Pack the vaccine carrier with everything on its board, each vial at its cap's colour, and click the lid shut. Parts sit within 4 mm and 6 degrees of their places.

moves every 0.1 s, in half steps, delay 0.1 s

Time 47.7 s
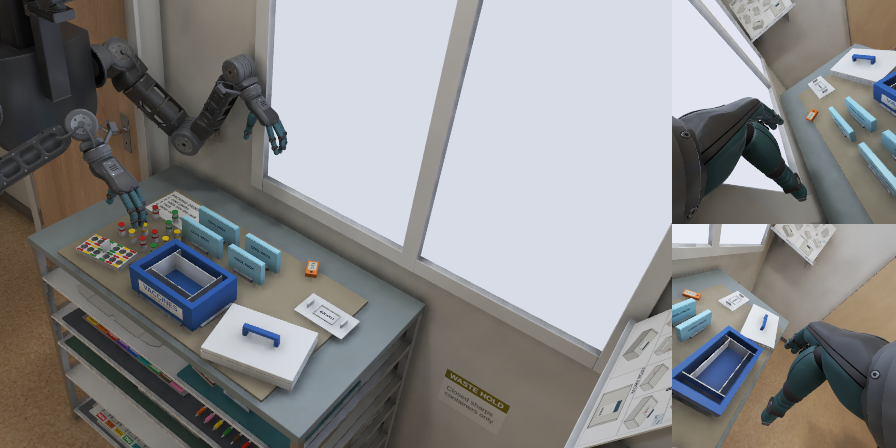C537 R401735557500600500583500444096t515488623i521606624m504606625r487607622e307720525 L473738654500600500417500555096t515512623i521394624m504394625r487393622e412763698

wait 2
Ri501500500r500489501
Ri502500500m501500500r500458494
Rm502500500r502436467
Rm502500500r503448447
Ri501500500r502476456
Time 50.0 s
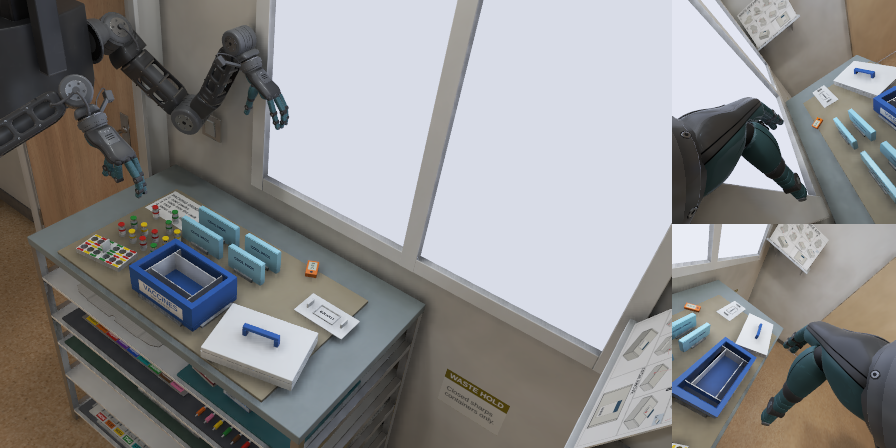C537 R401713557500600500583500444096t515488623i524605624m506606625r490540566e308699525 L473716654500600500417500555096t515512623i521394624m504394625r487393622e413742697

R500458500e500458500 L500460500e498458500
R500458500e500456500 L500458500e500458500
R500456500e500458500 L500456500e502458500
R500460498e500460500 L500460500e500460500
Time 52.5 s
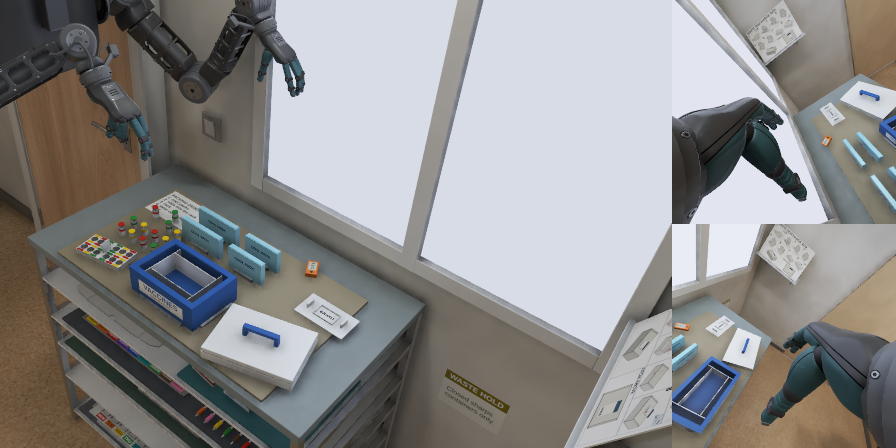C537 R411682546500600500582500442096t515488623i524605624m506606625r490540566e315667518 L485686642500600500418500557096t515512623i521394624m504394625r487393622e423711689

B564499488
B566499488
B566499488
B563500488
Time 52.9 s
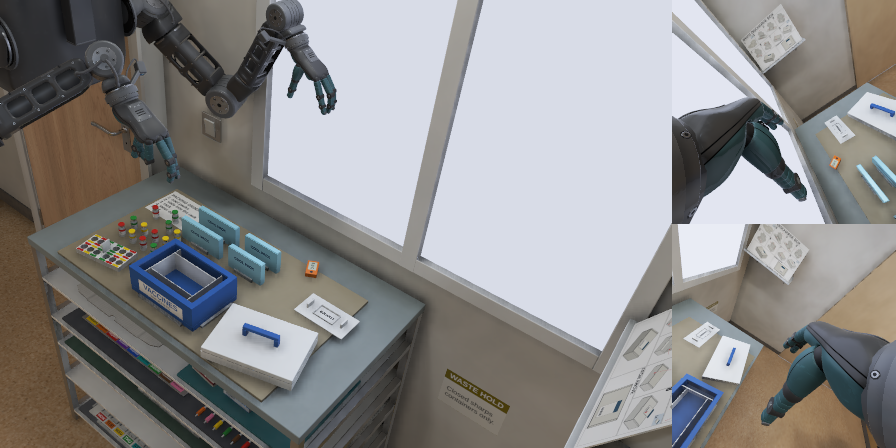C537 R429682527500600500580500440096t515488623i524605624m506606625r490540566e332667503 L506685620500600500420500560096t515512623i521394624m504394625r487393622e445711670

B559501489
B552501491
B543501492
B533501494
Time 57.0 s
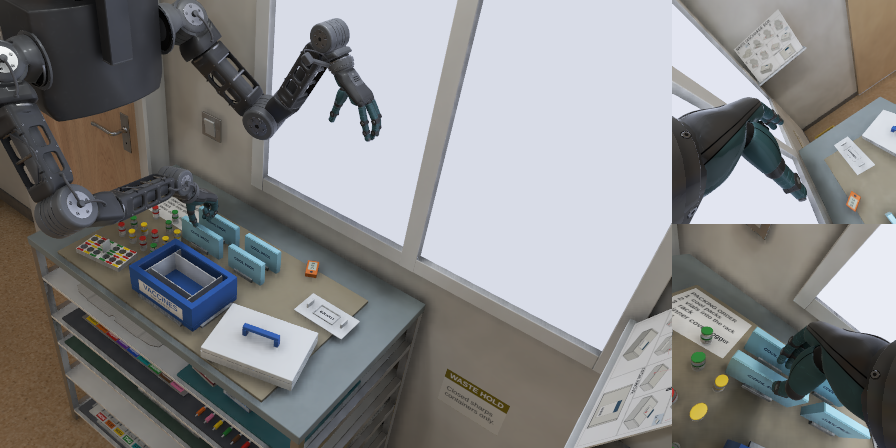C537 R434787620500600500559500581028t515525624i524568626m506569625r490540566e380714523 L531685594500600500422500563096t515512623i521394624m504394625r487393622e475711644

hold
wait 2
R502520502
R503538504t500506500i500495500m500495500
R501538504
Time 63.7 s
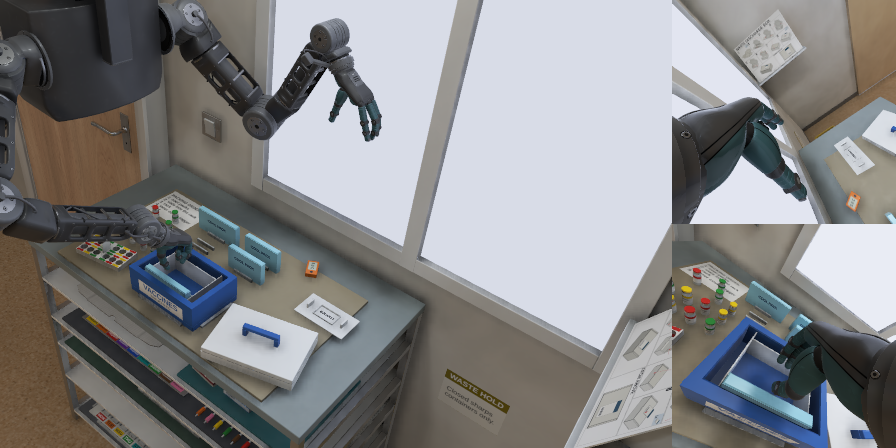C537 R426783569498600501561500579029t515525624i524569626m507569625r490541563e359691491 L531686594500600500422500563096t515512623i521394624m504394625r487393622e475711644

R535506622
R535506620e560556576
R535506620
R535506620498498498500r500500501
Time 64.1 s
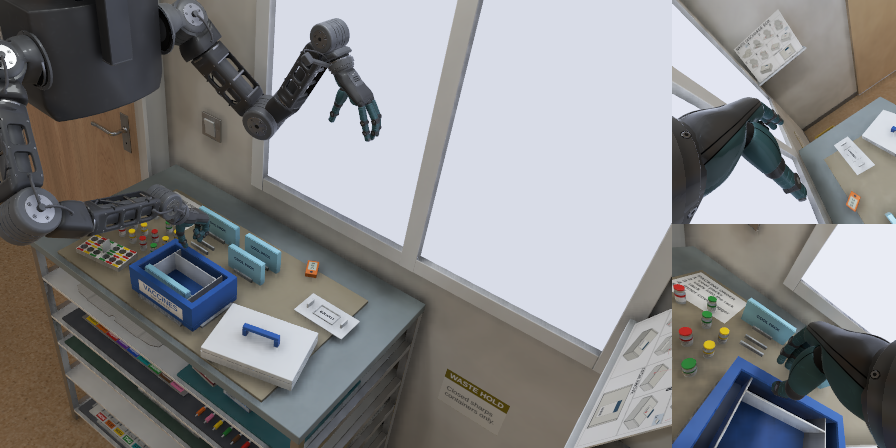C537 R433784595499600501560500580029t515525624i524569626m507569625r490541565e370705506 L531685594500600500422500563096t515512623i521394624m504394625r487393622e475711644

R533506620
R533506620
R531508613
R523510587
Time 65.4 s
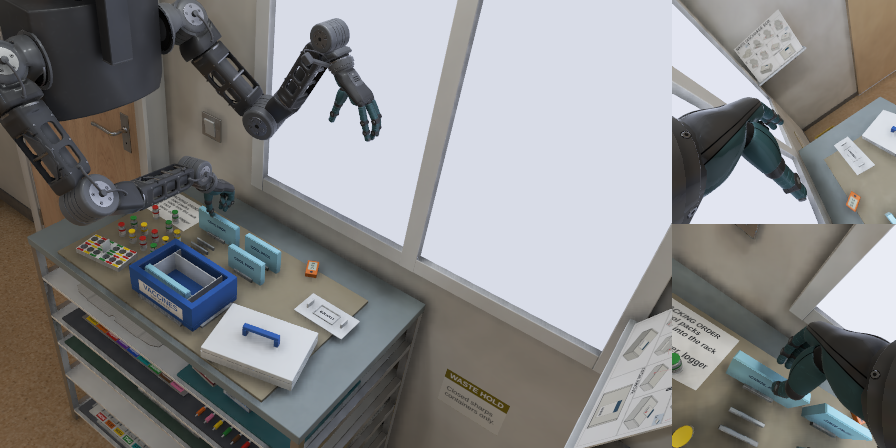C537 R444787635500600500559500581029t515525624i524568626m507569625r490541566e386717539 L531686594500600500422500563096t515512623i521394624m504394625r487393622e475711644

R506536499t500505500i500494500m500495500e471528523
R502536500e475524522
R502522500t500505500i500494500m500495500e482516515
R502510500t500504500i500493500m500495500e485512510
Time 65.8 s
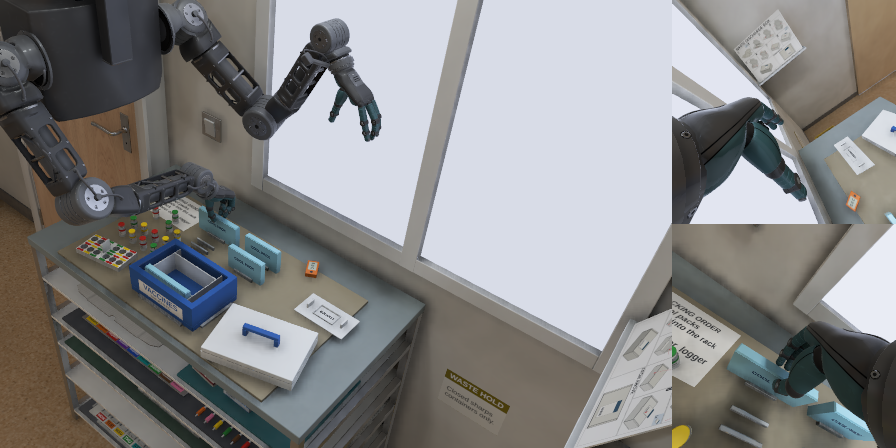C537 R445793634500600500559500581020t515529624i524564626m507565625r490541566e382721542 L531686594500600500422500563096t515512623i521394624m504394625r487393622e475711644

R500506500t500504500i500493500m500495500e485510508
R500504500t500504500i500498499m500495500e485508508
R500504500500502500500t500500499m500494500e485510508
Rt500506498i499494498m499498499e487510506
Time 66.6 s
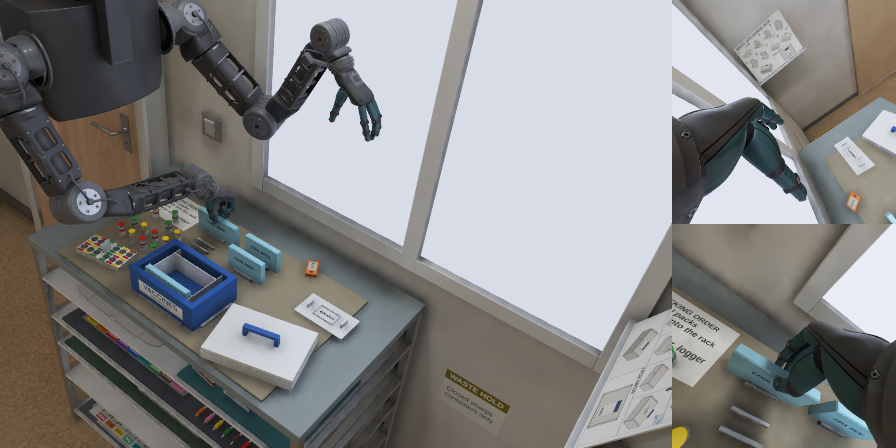C537 R445794634500600500560500580013t515531624i524558626m506559625r490541564e377725546 L531685594500600500422500563096t515512623i521394624m504394625r487393622e475711644

R500482500r500500497e484508504
R500468500
R500452500t502520494r500500497
R501428496
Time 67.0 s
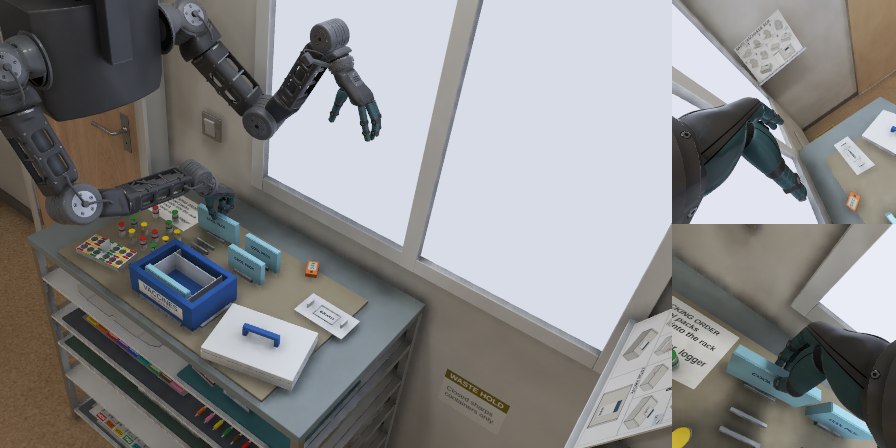C537 R444790634500600500560500580013t515531624i524559626m507559625r490541561e374726546 L531686594500600500422500563096t515512623i521394624m504394625r487393622e475711644

R500414486
R495418452m499492496r500501497
R492434418
R488460393
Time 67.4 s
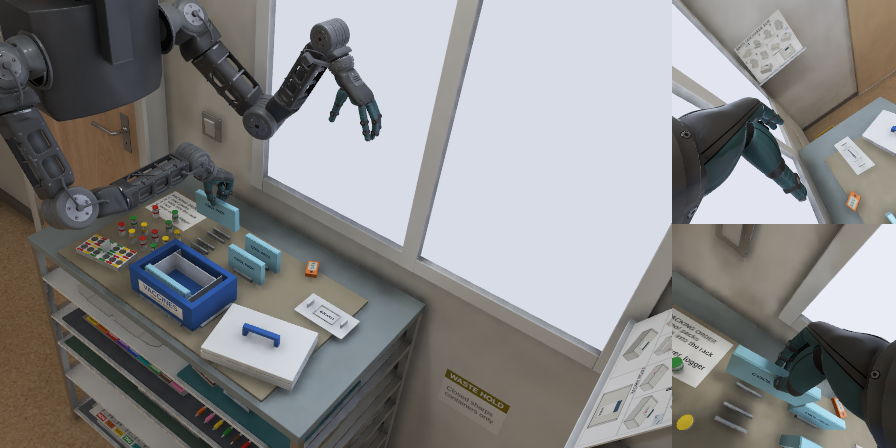C537 R444773628500600500560500580013t515531624i524559626m507560625r490541557e374724539 L531685594500600500422500563096t515512623i521394624m504394625r487393622e475711644

R486480385i498488496r500501499
R486490381
R486492381500498500500
R488494380
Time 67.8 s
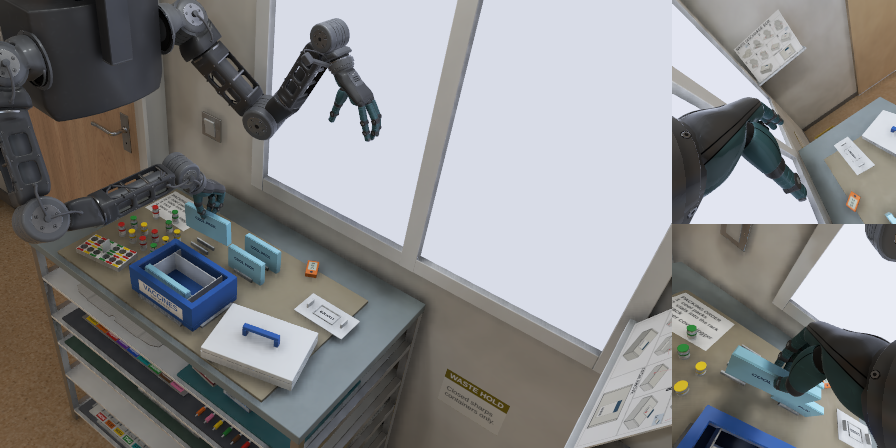C537 R441769603500600500559500580013t514531624i524558626m507560625r490542556e366719521 L531686594500600500422500563096t515512623i521394624m504394625r487393622e475711644

R489498386
R491510414
R494518448
R499516478t504520493r500501500
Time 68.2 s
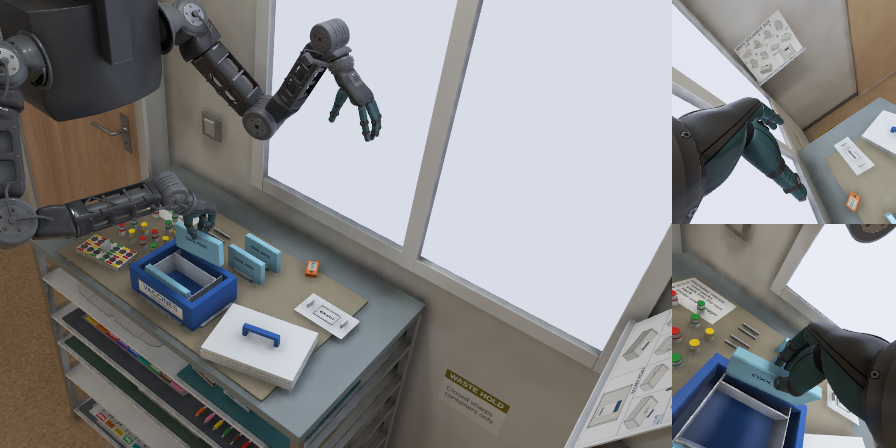C537 R439770582500600500559500581013t514531624i525558626m507560625r490542556e356712507 L531686594500600500422500563096t515512623i521394624m504394625r487393622e475711644

hold
hold
hold
hold
hold
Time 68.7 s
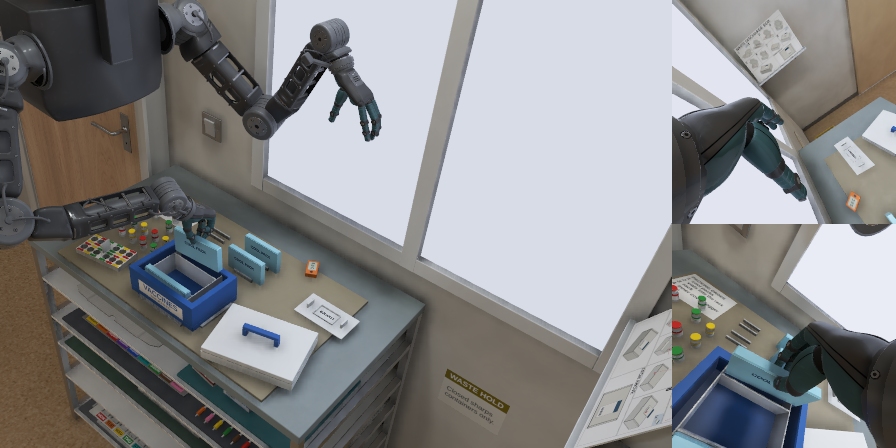C537 R439771580500600500559500581013t515531624i525558626m507560625r490543556e355712506 L531686594500600500422500563096t515512623i521394624m504394625r487393622e475711644

hold
R502500500503506504500
R504502497503510508500
R502506498503510506500
R502510500
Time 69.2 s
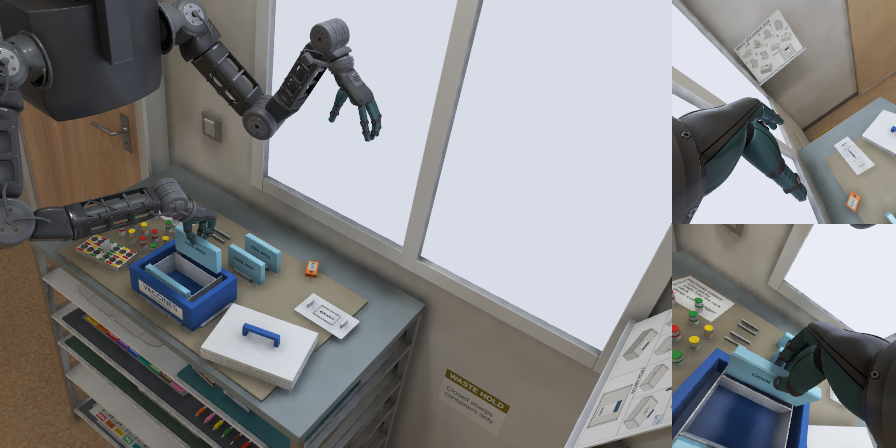C537 R439772580497600502562501578013t515531624i525558626m507560625r490543556e355712507 L531686594500600500422500563096t515512623i521394624m504394625r487393622e475711644

R500524500
R500536500
R500548500
R500554500
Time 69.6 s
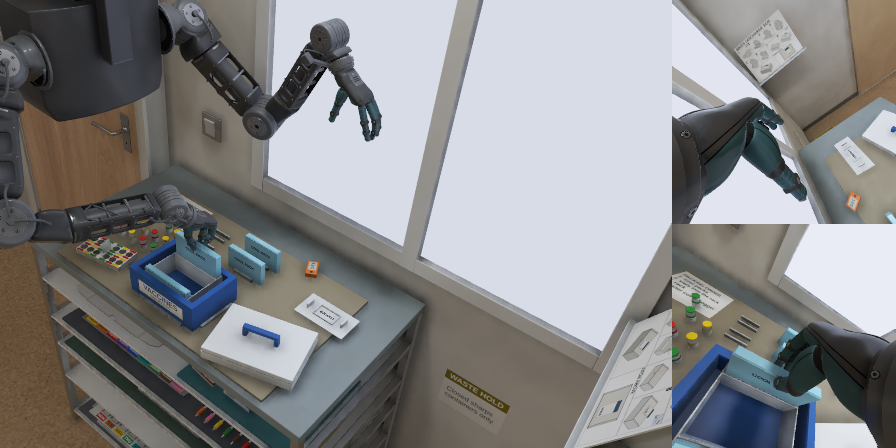C537 R439778580497600502563501577013t515531624i525558626m507560625r490543556e354714508 L531686594500600500422500563096t515512623i521394624m504394625r487393622e475711644

R500548500
R500536500
R500524500
R500516500
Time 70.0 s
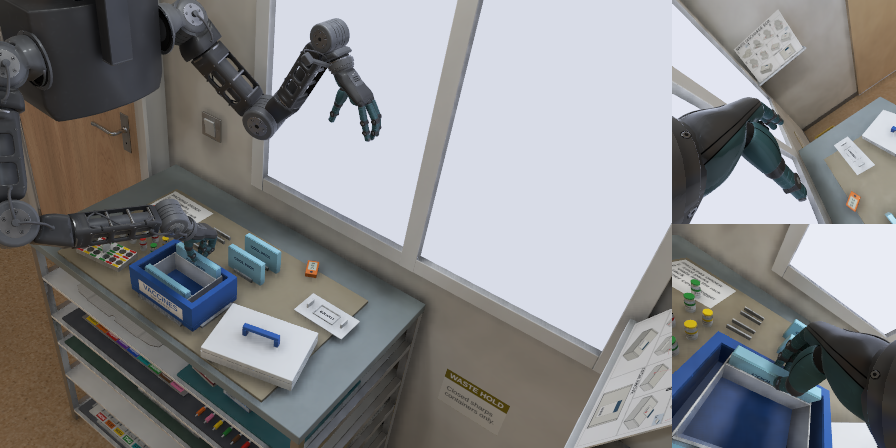C537 R439788580497600502563501577013t515531624i525558626m507560625r490543556e355716511 L531686594500600500422500563096t515512623i521394624m504394625r487393622e475711644

hold
hold
hold
Rt505520493i497488495
R500500500t504515495i498491496m499494497
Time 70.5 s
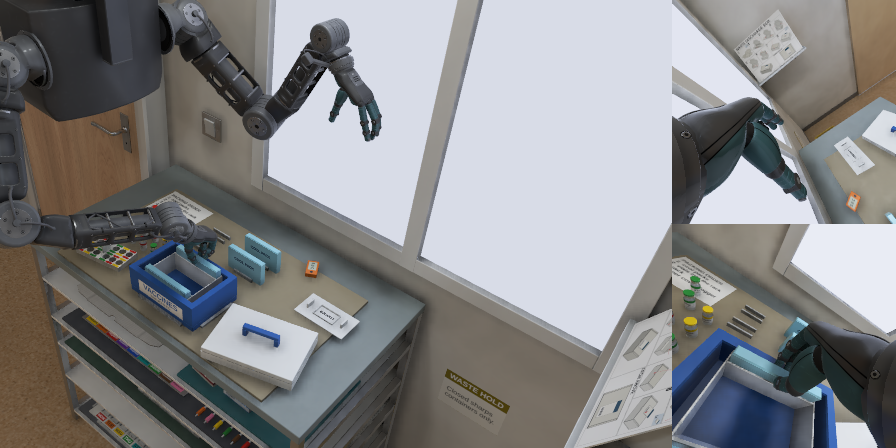C537 R439789580497600502563500577013t515531624i525558626m507560625r490543556e355717512 L531685594500600500422500563096t515512623i521394624m504394625r487393622e475711644

R500498500t501505499i499497499m500498499
Rt500499500i500501500m500501500
R502496500t500497500i500503500m500503500
R502492500t500495500i500505500m500505500
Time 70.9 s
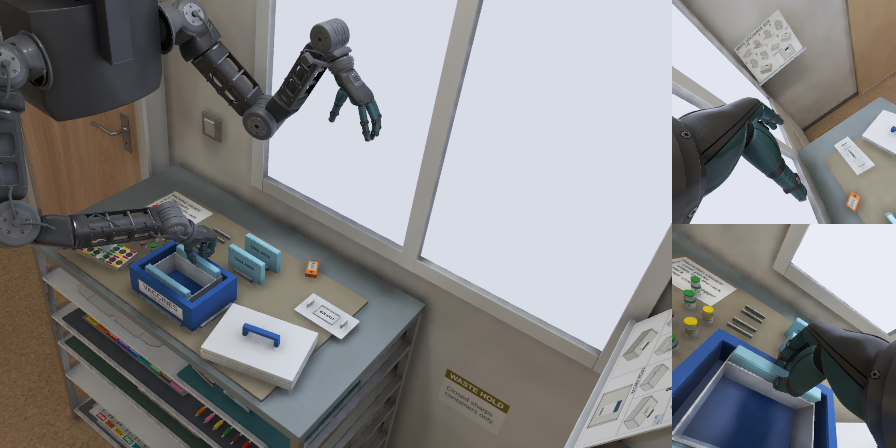C537 R439789580497600502563500577015t515530625i524559626m507560625r490543556e354717512 L531686594500600500422500563096t515512623i521394624m504394625r487393622e475711644

R500472500t500492500i500512500m500509500r500498504
R502456500t500495500i500509500m500506500r500497506e506486485
R524466509t500499500i499505499r500497507
R550488523500498500500i499500499r500499506
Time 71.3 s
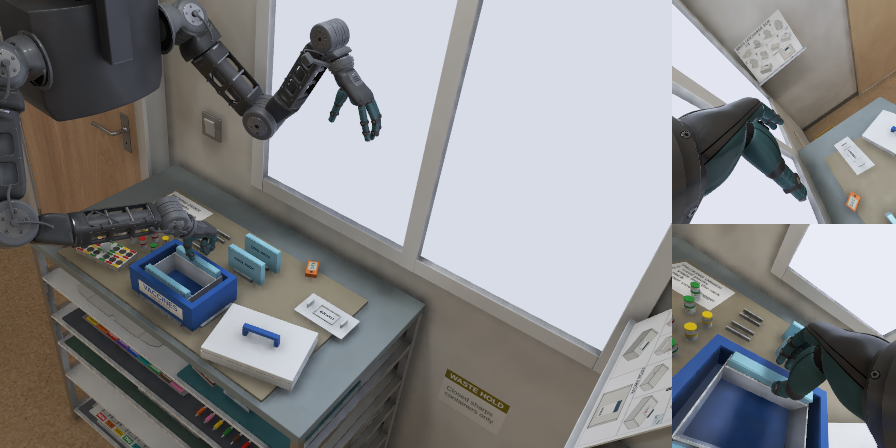C537 R439784580497600502563500577031t515523625i524569626m507568625r490541559e355715510 L531686594500600500422500563096t515512623i521394624m504394625r487393622e475711644

R580500536500496498500r500500504
R597502542497496496500i500499500
R604508543497496496500r500500501
R597516542497496496500r500500501
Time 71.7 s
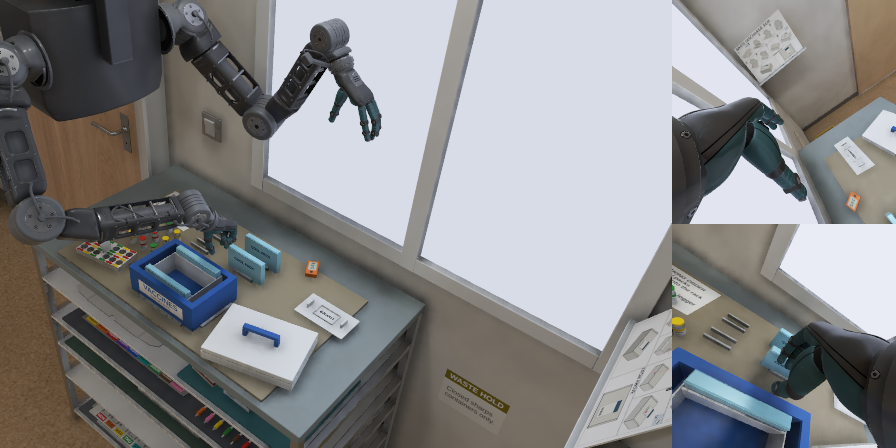C537 R451782585498600502562500578029t515524625i523569625m506569625r490540565e369716517 L531686594500600500422500563096t515512623i521394624m504394625r487393622e475711644

R571522530497496496500
R541524518
R515520506
hold
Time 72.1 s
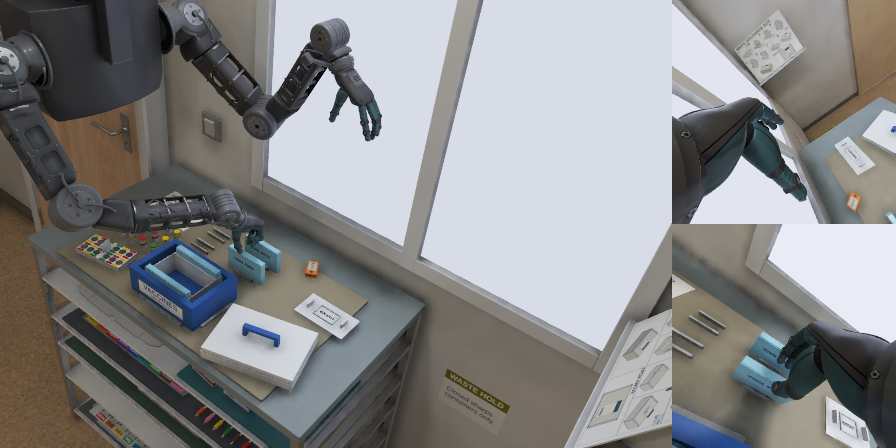C537 R470786593499600500560501580029t515524625i524569625m506569625r490540566e383715529 L531685594500600500422500563096t515512623i521394624m504394625r487393622e475711644

hold
hold
hold
hold
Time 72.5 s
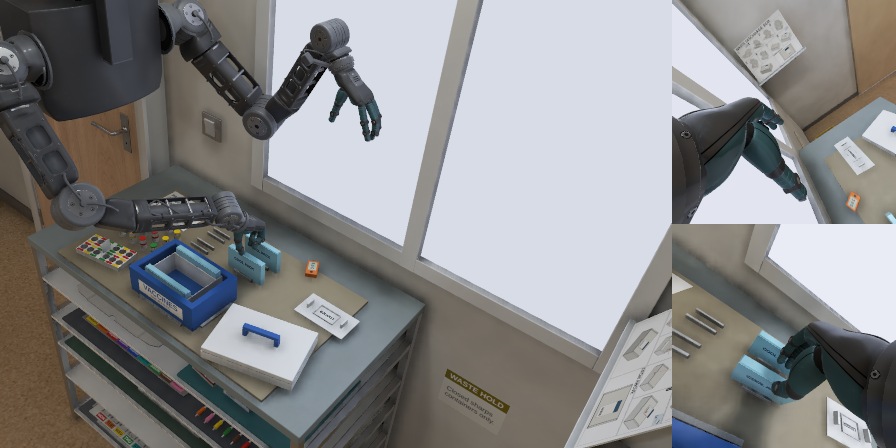C537 R470788594500600500560500580029t515524625i524569625m506569625r490540566e383715530 L531686594500600500422500563096t515512623i521394624m504394625r487393622e475711644

hold
R498518500
R496536501t500506500i500495500m500495500
R496536501500498500500
R500522500t500506500i500495500m500495500
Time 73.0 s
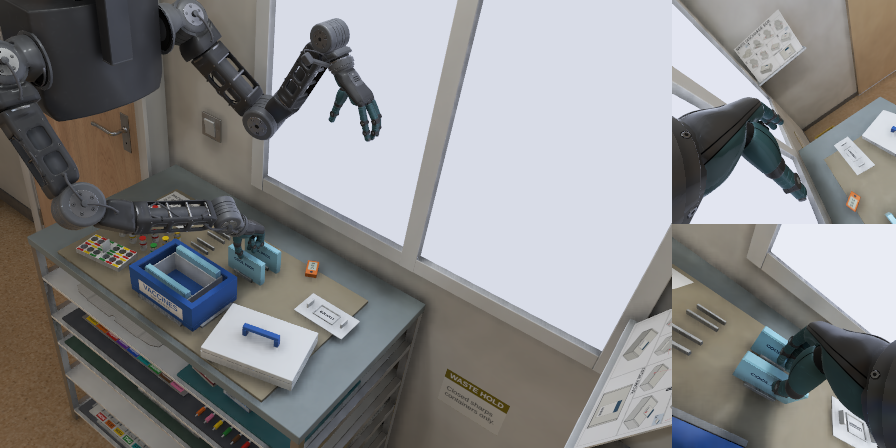C537 R470792594499600500559500580024t515527625i524566625m506566625r490540566e383716532 L531686594500600500422500563096t515512623i521394624m504394625r487393622e475711644

R502510500t500505500i500495500m500495500
R500506500t500505500i500495500m500495500
Rt500505500i500495500m500495500
Rt500505498i500498499m500498499
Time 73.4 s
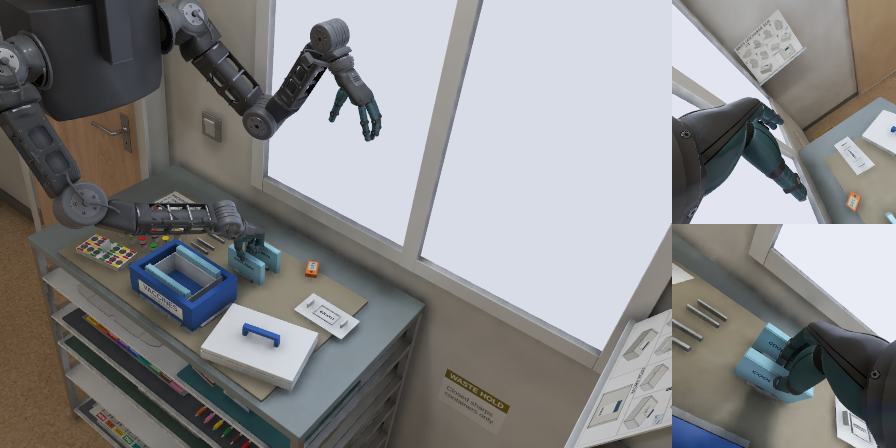C537 R470794594500600500559500581015t515531625i524561626m507561626r490540566e383717533 L531685594500600500422500563096t515512623i521394624m504394625r487393622e475711644

Rt501513495i499496498m499496497r500500498
Rt502519493i498493497m499493496r500500497
R500500500t502519493i498492497m499492496
R500496500t502518494i499491497r500500497
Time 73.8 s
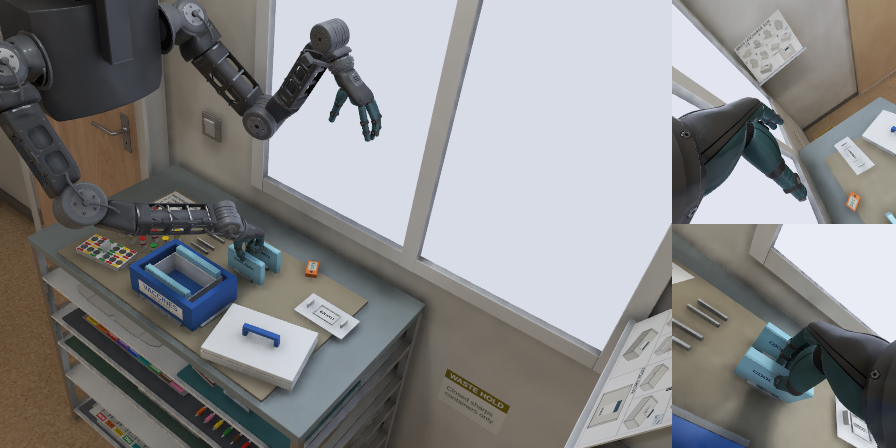C537 R470795594500600500559500581013t515533624i523561625m506561625r490540564e383717533 L531686594500600500422500563096t515512623i521394624m504394625r487393622e475711644

R500490500i499491497r500500497
R502482500
R502468500r500500497
R500452500500502500500
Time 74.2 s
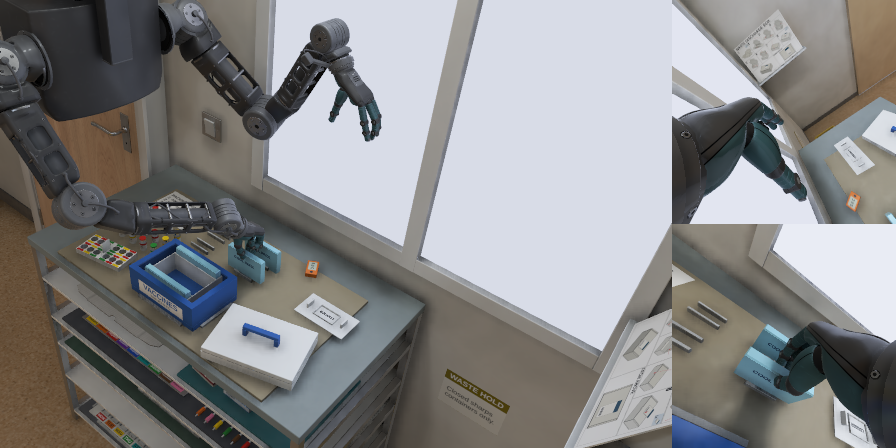C537 R470792594500600500559500581013t515533624i524561625m506561625r490540561e383717532 L531686594500600500422500563096t515512623i521394624m504394625r487393622e475711644

R492432499500506500500r500501497e490486463
R481418497500514500500e479488453
R456414491500534500500
R431420488500552502500r500501498
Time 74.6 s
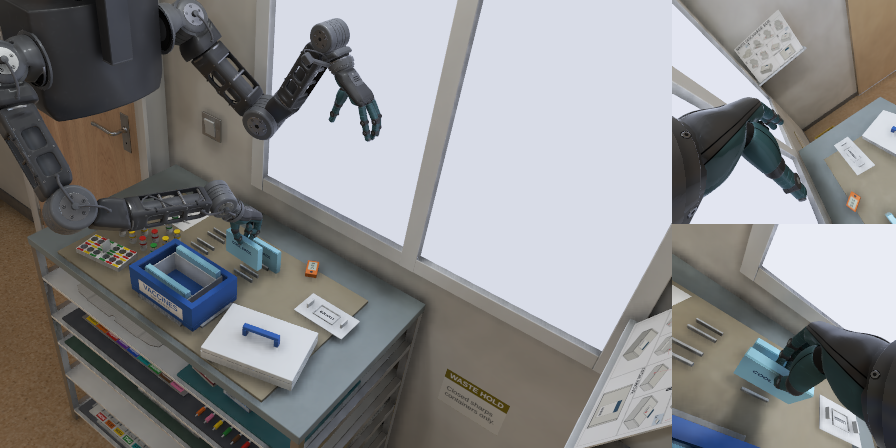C537 R467777593500600500565500576013t515533624i524561625m506561625r490541558e380714525 L531685594500600500422500563096t515512623i521394624m504394625r487393622e475711644

R415438487500564502500
R411456485500568500500
R411470485500570500500
R411478485500572500500
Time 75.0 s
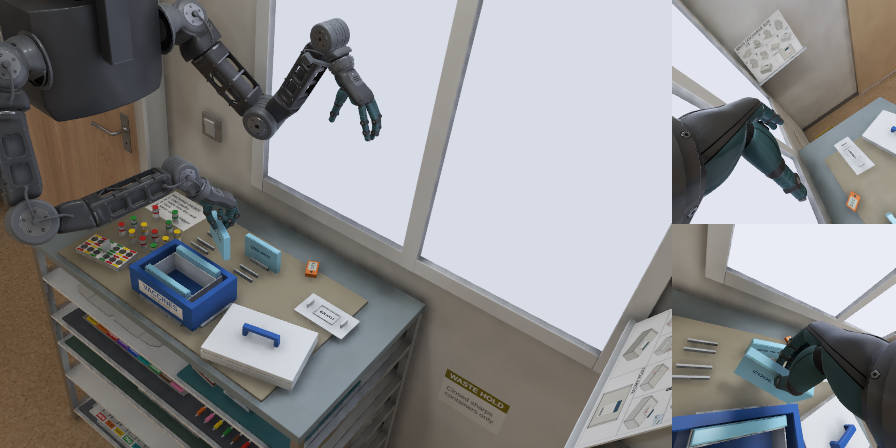C537 R449765589500600500593500538013t515533624i524561625m506561625r490542556e361720520 L531685594500600500422500563096t515512623i521394624m504394625r487393622e475711644

R411480485500572500500
R408482484500570502500
R410488483500570502500
R411500485500570502500
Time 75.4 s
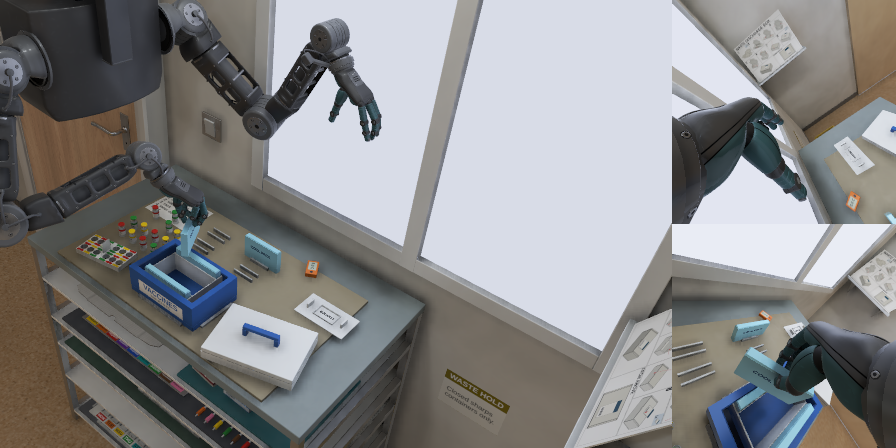C537 R430761585500600500599500486013t515533624i524561625m506561625r490542556e341727526 L531686594500600500422500563096t515512623i521394624m504394625r487393622e475711644

R415522487500566502500
R425540487498558502500e437502538
R450550493498538502500e461498522
R477548497498518500500
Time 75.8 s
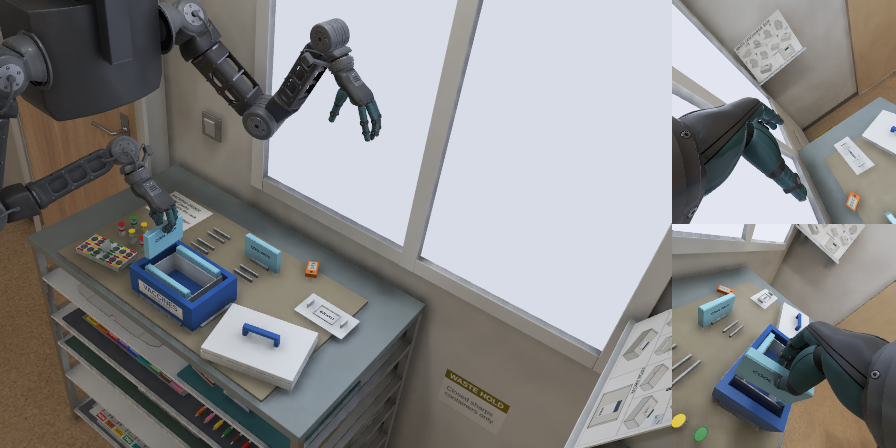C537 R414766582500600501583500444013t515533624i524561625m506561625r490542556e325729536 L531685594500600500422500563096t515512623i521394624m504394625r487393622e475711644

R494530501
hold
hold
hold
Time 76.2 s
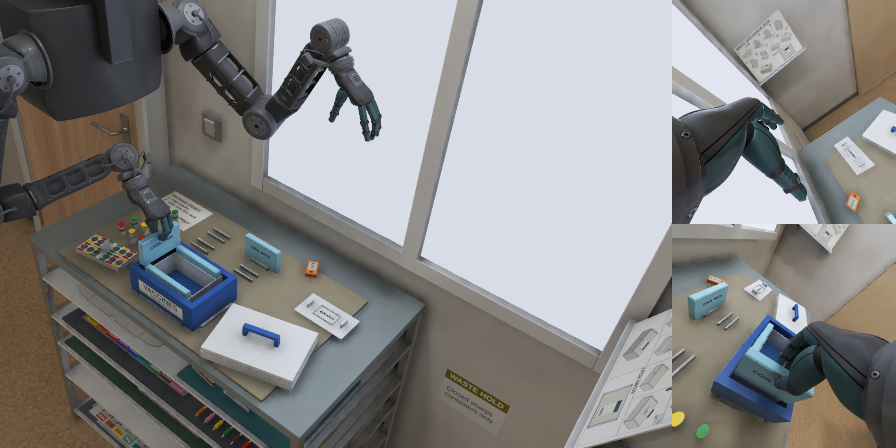C537 R412771582500600500581500441013t515533624i524561625m506561625r490542556e322729537 L531686594500600500422500563096t515512623i521394624m504394625r487393622e475711644

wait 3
R496506501
R492516503500500498500
R492528503
R498538500
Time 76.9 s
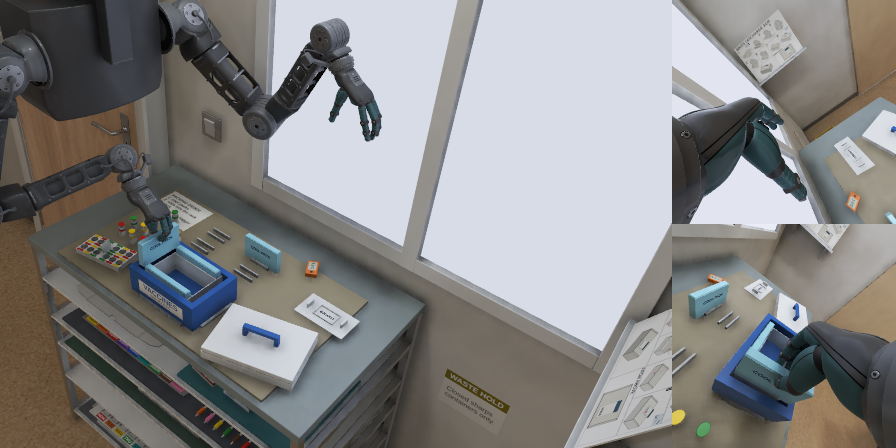C537 R411773582501600500581499441013t515533624i524561625m506561625r490542556e321729537 L531685594500600500422500563096t515512623i521394624m504394625r487393622e475711644

R500548500
R500554500
R498548500
R500536500e504502497
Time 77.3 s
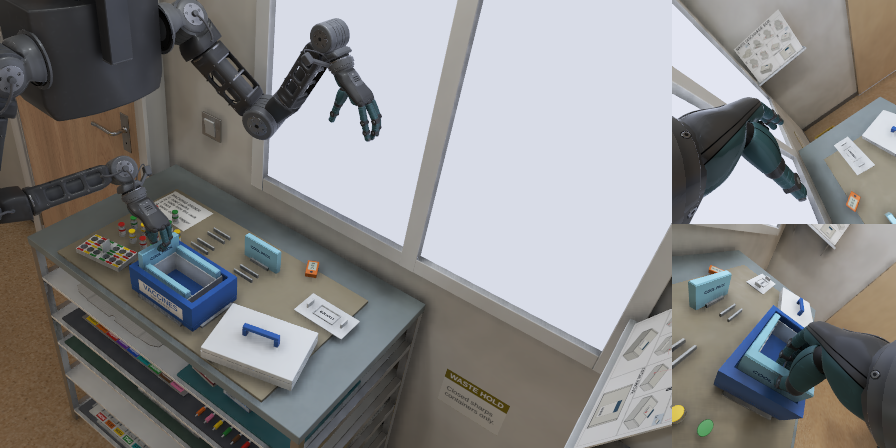C537 R411783582501600499581499441013t515533624i524561625m506561625r490542556e320729538 L531686594500600500422500563096t515512623i521394624m504394625r487393622e475711644

R500522500e505502495
R502512500
R500504500
hold
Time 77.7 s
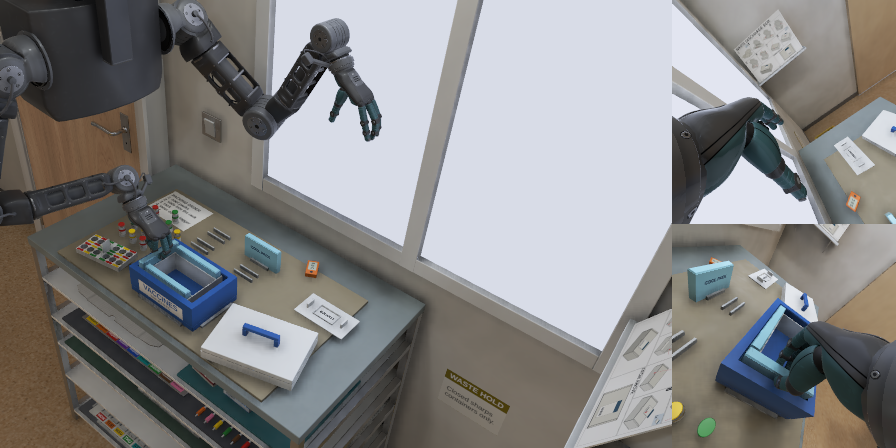C537 R411789582501600500581499441013t515533624i524561625m506561625r490542556e321729538 L531685594500600500422500563096t515512623i521394624m504394625r487393622e475711644

R500500500
hold
Rt501513496i499493498m500494498r500501500
Rt500504499i500498499m500498499
R500496500t500499500i500501500m500501500r500499500
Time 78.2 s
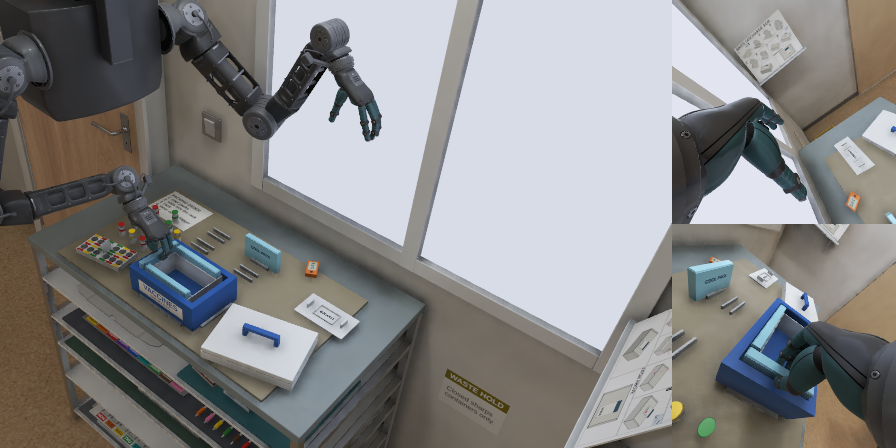C537 R411789583501600500581499441013t515533624i524561625m506562625r490543556e321729538 L531685594500600500422500563096t515512623i521394624m504394625r487393622e475711644

Rt500497500i500503500m500503500r500499500
R500492500t500495500i500505500m500505500
R500474500t500493500i500507500m500507500r500499504
R502456500500498500500t500495500i500505500m500504500r500498506
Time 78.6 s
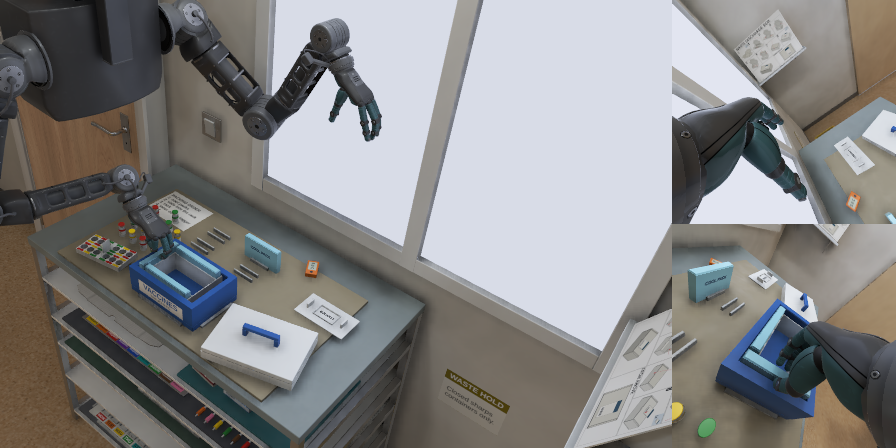C537 R411788583501600500581499441021t515529624i524565625m506565625r490542556e321729538 L531685594500600500422500563096t515512623i521394624m504394625r487393622e475711644

R517466505500488500500i500502500m500502500r500498506
R538488512500476500500r500499506
R566498524500458500500e558504481
R586500531500444500500r500501503e579502474
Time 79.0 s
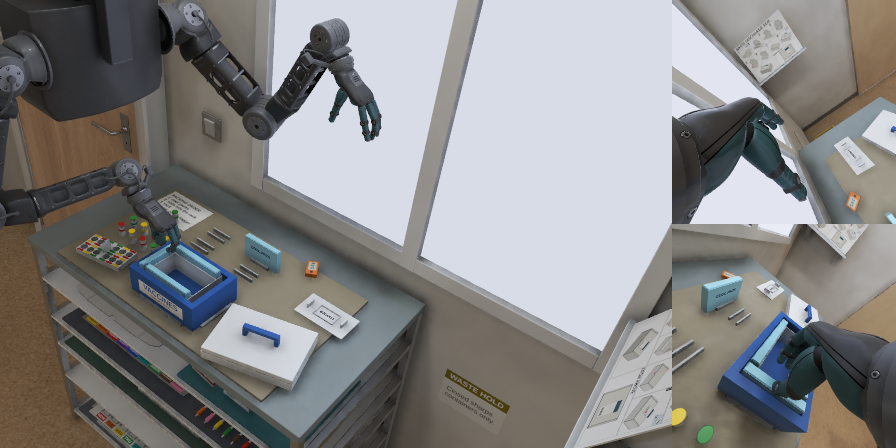C537 R417782585501600500587499451028t515525624i524569625m506569625r490540564e323729537 L531686594500600500422500563096t515512623i521394624m504394625r487393622e475711644

R596500532500438500500e591498470
R598500536500436500500e597492473
R600498535502434500500r500500501e605486474
R602498535502434500500e611476475
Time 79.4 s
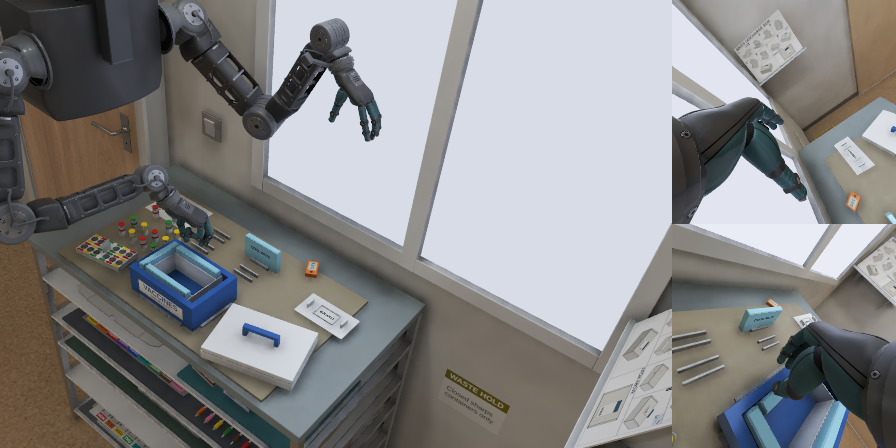C537 R437782592501600499600499495028t515525624i524569625m506569625r490541566e342729531 L531685594500600500422500563096t515512623i521394624m504394625r487393622e475711644

R600500535502434500500e618466480
R601500537502434500500
R600502535500434500500
R600504533500436500500
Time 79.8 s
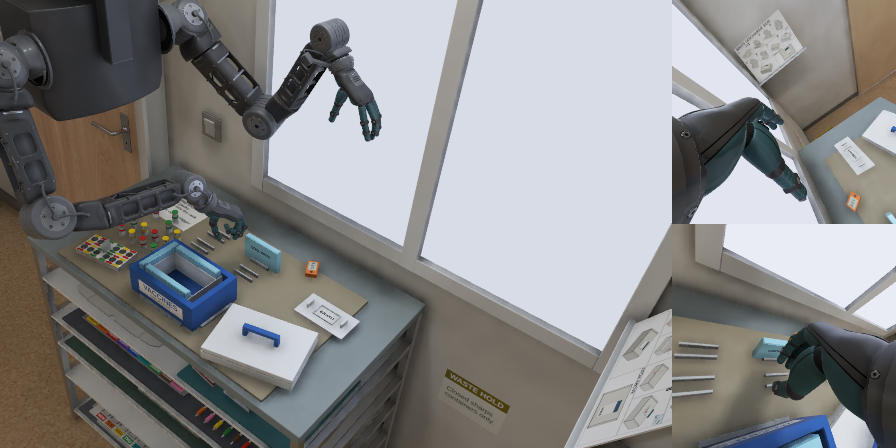C537 R458782600500600500591500542028t515525624i524569625m506569625r490540566e367723528 L531686594500600500422500563096t515512623i521394624m504394625r487393622e475711644

R596508532502440502500
R587514527502446500500
R564518521502462498500
R536522513500476498500
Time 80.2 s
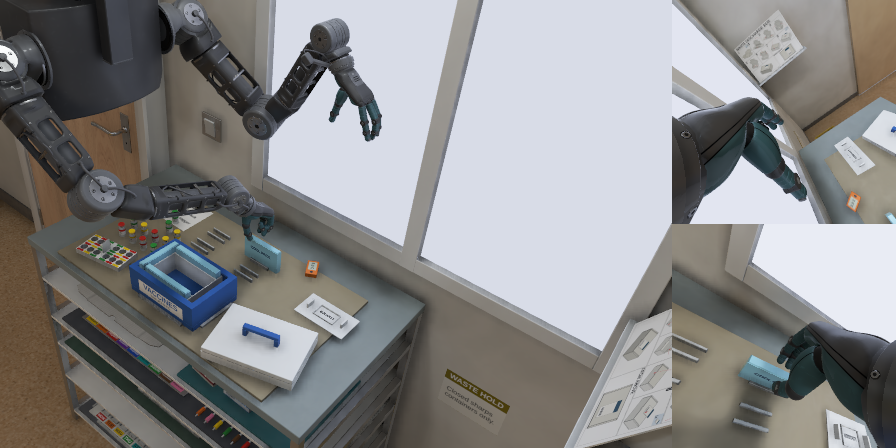C537 R477785606500600500565500576028t515525624i524569625m506569625r490540566e392710534 L531685594500600500422500563096t515512623i521394624m504394625r487393622e475711644

R515518504500488500500
hold
hold
hold
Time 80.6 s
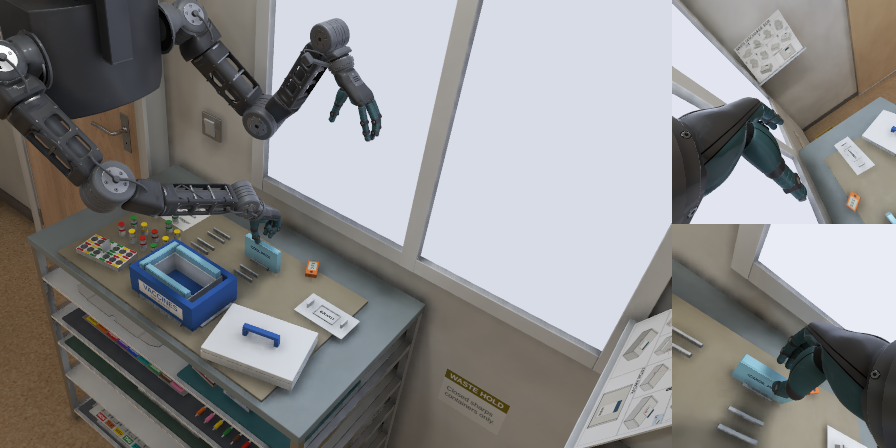C537 R480787607500600500559500580028t515525624i524569625m506569625r490540566e397708541 L531685594500600500422500563096t515512623i521394624m504394625r487393622e475711644

hold
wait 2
R502518502
R503536504t500505500i500496500m500495500
R501534506
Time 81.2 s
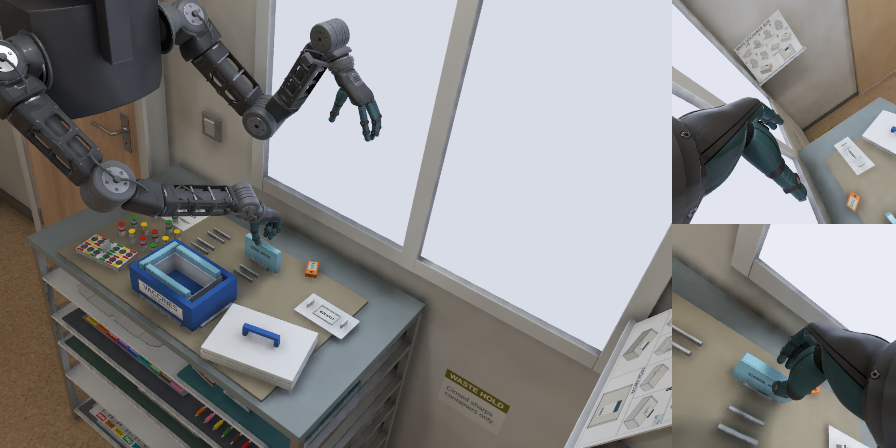C537 R480790607500600500559500580028t515525624i524569625m506569625r490540566e397709542 L531685594500600500422500563096t515512623i521394624m504394625r487393622e475711644

R500524502i500496500
R502512498t500504500i500496500m500495500
R500506498t500504500i500496500m500495500
R500502500i500495500
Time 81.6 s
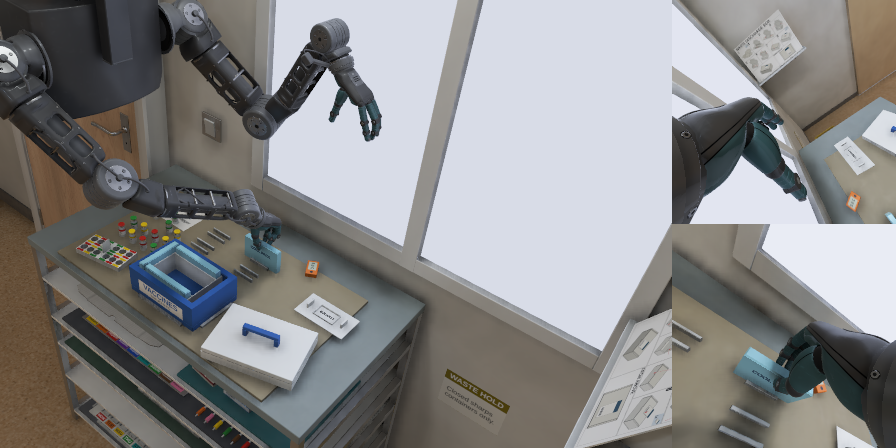C537 R481794608500600500559500580017t515531624i524563625m506563625r490540566e397710547 L531685594500600500422500563096t515512623i521394624m504394625r487393622e475711644

Rt500499500i500495500m500501500
Rt500504499i500499500m500498499
Rt501511497i499497499m500495498r500500498
R498500500t502519494i498494497m500491496r500500497
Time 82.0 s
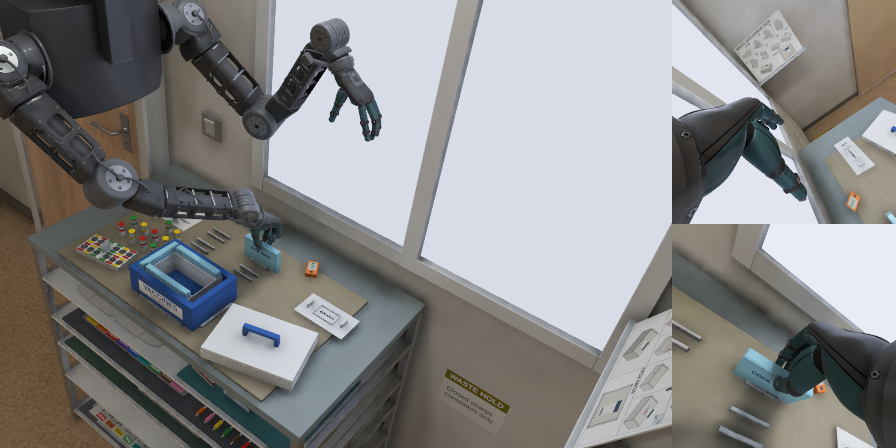C537 R481794608500600500559500580015t515531624i524561626m506561625r490540566e397710547 L531685594500600500422500563096t515512623i521394624m504394625r487393622e475711644

R498498500t502519494i498492497
R500492500i499491497m500490496r500500497
R502482500r500500497
R502468500
